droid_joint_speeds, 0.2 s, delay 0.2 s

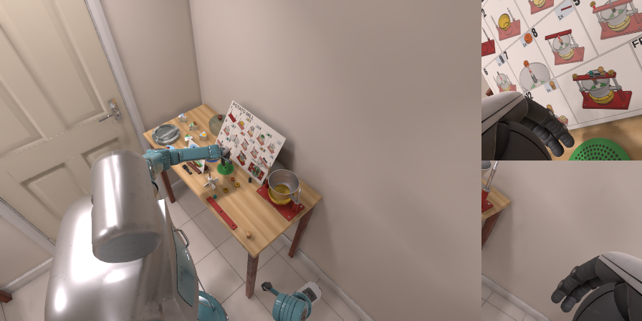R joints 42 39 -41 120 40 -86 35, 458 -164 290, -2 2 -100, 95 32 -2, 40, tips 16 20 124, 24 75 125, 7 75 125. L joints 5 51 -10 64 17 -46 67, 385 653 63, 4 4 -100, -50 -87 -5, 28, tips 15 -25 124, 23 -68 126, 6 -68 125. Torso joints 454. Base. Camera 211 -335 1211, 17 64 -75, 97 -25 0

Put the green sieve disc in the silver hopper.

[0.00, 0.00, 0.00, 0.00, 0.00, 0.00, 0.00, 0.58, 0.000, 0.000, 0.000, 0.000, 0.000, 0.000, 0.000, 0.000, 0.000, 0.20, -0.20, -0.09, -0.46, -0.14, 0.29, -0.05, 0.71, 0.000, 0.000, 0.000, 0.000, 0.000, 0.000, 0.000, 0.000, 0.000, 0.000, 0.000, 0.000, 0.00]
